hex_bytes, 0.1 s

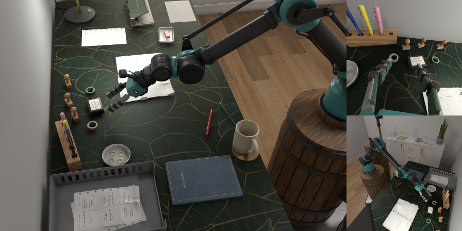R -211 1013 1046, -76 65 -2, -2 0 100, 68. Camera 1109, 2 72 70, 100 -3 0

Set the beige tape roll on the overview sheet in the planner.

7F877A8CE800800800695
